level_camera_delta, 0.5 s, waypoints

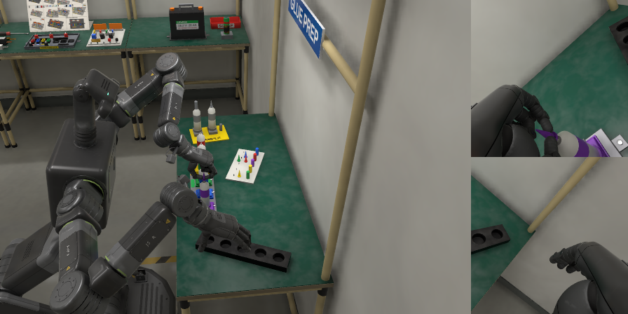R -33 875 786, 0 100 0, 98 0 20, 96, tips 15 -12 123, 21 106 124, 4 106 125, -13 107 122, -28 104 102. L -110 995 1206, 9 100 2, -100 9 -3, 0, tips 18 -35 106, 19 -54 108, 6 -45 63, -10 -43 56, -22 -42 51. Base. Camera 1898, 0 60 80, 100 0 0

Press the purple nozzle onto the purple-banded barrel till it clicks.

R500500500 L500503501t501495498i501506497m500500500r500500500l500500500 B500500500
